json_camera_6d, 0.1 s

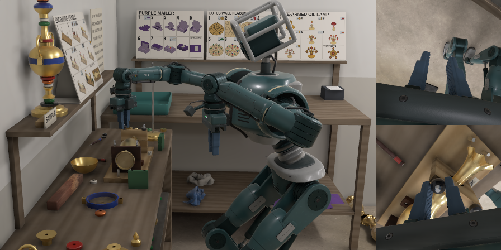R -264 1 2074, -1 97 25, 64 -19 75, 21. L 80 76 1554, 0 97 26, -23 -25 94, 26. Base. Camera 1420, 1 -97 -25
{"right": {"position": [-0.264, 0.001, 2.074], "rotation": [-0.770, -0.166, 0.616, 0.638, -0.191, 0.746], "gripper": 0.021}, "left": {"position": [0.080, 0.076, 1.554], "rotation": [-0.972, 0.064, -0.225, -0.234, -0.249, 0.940], "gripper": 0.026}, "base": [0.000, 0.000, 0.000]}

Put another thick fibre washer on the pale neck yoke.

{"right": {"position": [-0.264, 0.008, 2.076], "rotation": [-0.770, -0.175, 0.613, 0.637, -0.182, 0.749], "gripper": 0.000}, "left": {"position": [0.080, 0.076, 1.553], "rotation": [-0.972, 0.064, -0.225, -0.234, -0.249, 0.940], "gripper": 0.026}, "base": [0.000, 0.000, 0.000]}
